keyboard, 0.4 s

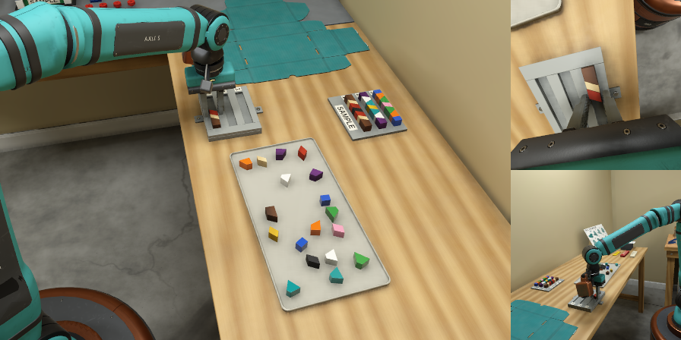R -108 725 892, 0 100 0, -97 0 -23, 26. Camera 758, 0 73 69, 100 0 0

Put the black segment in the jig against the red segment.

> d3 r24 s6
